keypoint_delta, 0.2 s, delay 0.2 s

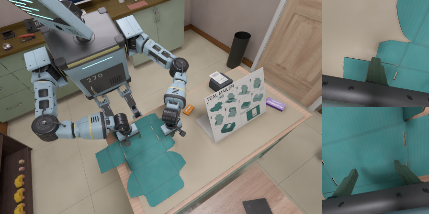R -255 862 418, 4 100 1, -88 4 -47, 85. L -17 865 443, 0 100 2, -87 1 -49, 0. Base. Camera 917, -8 79 60, 100 10 0

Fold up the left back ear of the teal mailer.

R499534514493504498493498498 L513537499500501500500500500
